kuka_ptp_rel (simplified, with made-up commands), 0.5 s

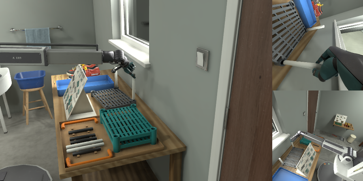R joints 3 86 290 47 -60 -119, 927 79 225, 60 1 -80, 1 100 2, 0, tips 15 35 122, 15 66 122, 7 33 77, -8 29 70, -17 31 62. Torso joints 702. Base. Camera 618 -1507 738, 19 91 -36, 98 -21 -2

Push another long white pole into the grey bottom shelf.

PTP_REL {A1 0.11, A2 -0.45, A3 3.6, A4 0.23, A5 0.23, A6 -0.47}
